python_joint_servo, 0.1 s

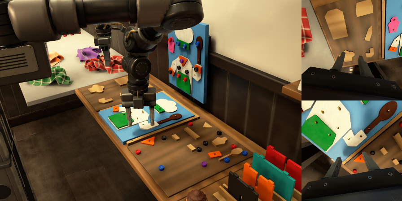R joints 93 15 -127 122 -57 -15 -57, 379 -147 65, -1 0 -100, 93 -36 -1, 64. L joints 105 37 -125 137 -63 -10 -13, 365 262 149, 0 0 -100, -28 -96 0, 41. Torso joints 893. Base. Camera 153 -964 607, 27 83 -48, 94 -34 -6
right.servo_j([1.619, 0.261, -2.210, 2.125, -0.993, -0.267, -1.002])
right.gripper.move(0.064)
left.servo_j([1.828, 0.647, -2.185, 2.392, -1.107, -0.177, -0.219])
left.gripper.move(0.041)
torso.move(0.893)
base.move(0.000, 0.000, 0.000)

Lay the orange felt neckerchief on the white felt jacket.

right.servo_j([1.606, 0.332, -2.201, 2.126, -1.009, -0.274, -1.395])
left.servo_j([1.826, 0.646, -2.185, 2.392, -1.107, -0.179, -0.217])
